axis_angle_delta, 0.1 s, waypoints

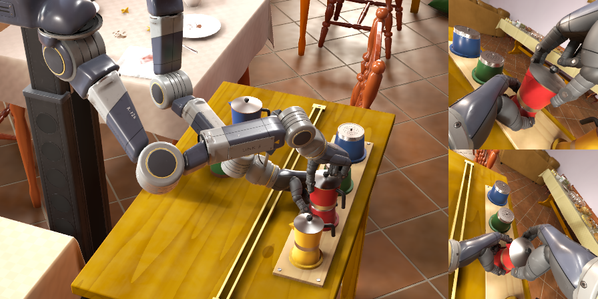R 586 -1 129, 0 1 -100, 58 81 1, 64, tips 15 7 124, 24 85 125, 6 86 125, -10 43 55, -22 42 51. L 586 0 43, 75 -46 -47, -53 -85 0, 57, tips 15 -9 124, 24 -79 125, 6 -83 125, -10 -40 63, -21 -39 57. Base. Camera 825 -1300 1159, -29 76 -59, 93 36 0

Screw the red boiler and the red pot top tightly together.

right position: 0.1 0.0 0.1; rotation: -0.02 0.00 -1.00 33.6; gripper: 4.9; thumb: 0.3 4.5 -1.0; index: -0.2 -2.5 -0.4; middle: 0.0 -2.4 -0.6; ring: 0.0 0.0 0.0; little: 0.1 -0.1 0.0
left position: 0.0 0.2 0.0; rotation: 0.35 0.91 0.22 0.6; gripper: 4.3; thumb: 0.4 -4.4 -1.2; index: -0.2 2.3 -0.5; middle: 0.0 2.0 -0.5; ring: 0.0 0.0 -0.4; little: 0.1 -0.1 -0.2
base: -0.1 0.1 0.0
